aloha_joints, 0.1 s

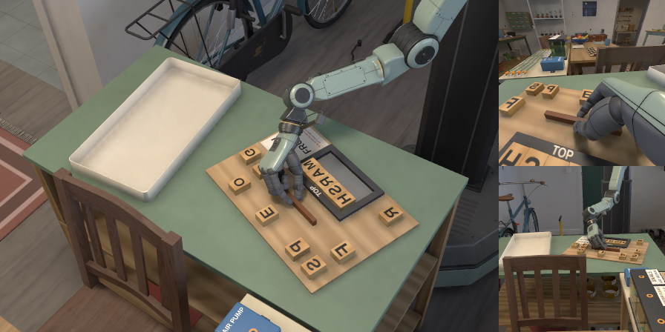R joints 40 23 66 43 -57 -11, 671 -275 831, 31 50 -81, 86 -50 1, 0, tips 20 42 149, 21 69 150, 8 52 89, -13 48 79. Torso joints 696. Camera 1613 183 2130, -57 -35 -75, -46 88 -6
[0.700, 0.397, 1.145, 0.742, -1.002, -0.197, 0.00, 0.020, 0.042, 0.149, 0.021, 0.069, 0.150, 0.008, 0.052, 0.089, -0.013, 0.048, 0.079, 0.696]

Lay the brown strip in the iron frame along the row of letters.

[0.700, 0.395, 1.161, 0.737, -1.012, -0.187, 0.00, 0.020, 0.051, 0.146, 0.023, 0.059, 0.147, 0.008, 0.052, 0.086, -0.013, 0.048, 0.076, 0.697]
